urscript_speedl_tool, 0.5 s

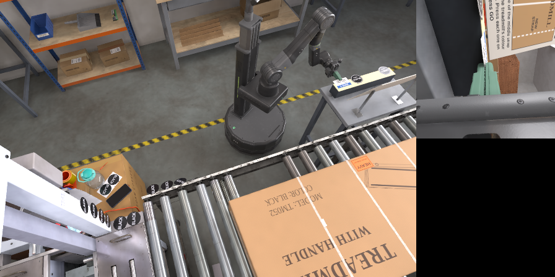R 820 1327 1225, 31 5 -95, 2 -100 -5, 0. Base. Camera 2158, -5 86 51, 100 6 0

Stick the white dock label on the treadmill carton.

speedl(in_tool([-0.001, 0.016, 0.002, 0.74, 0.00, 0.00]), a=5)
rq_move(255)
set_base([0.000, 0.000, 0.000])
